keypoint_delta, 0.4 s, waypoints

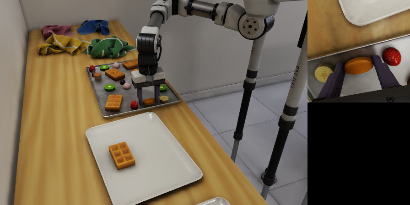R -29 559 868, -1 100 0, -95 -1 -31, 51. Base. Camera 583, -1 55 84, 100 2 0

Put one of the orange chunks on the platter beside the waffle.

R504470461498500489502500513 B500500500
